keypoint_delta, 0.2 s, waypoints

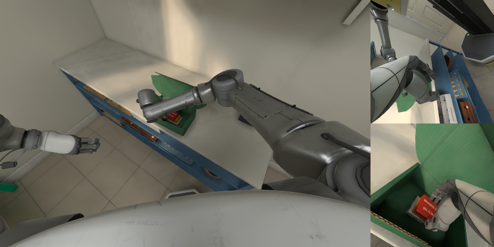R -94 623 495, 16 98 -8, 50 -1 87, 54, tips 13 15 134, 26 85 135, 7 85 135, -12 79 131. L -399 502 226, 12 87 48, -97 0 23, 35, tips 14 -25 134, 25 -76 135, 6 -77 135, -11 -77 132. Base. Head -8 56. Camera 1479, 0 83 56, 100 0 0

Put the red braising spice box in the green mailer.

R501501500494500493502500506t499495500i500506500m500505500r500508501 L500500500505500499496500501t500500500i500500500m500500500 B500500500 E500499
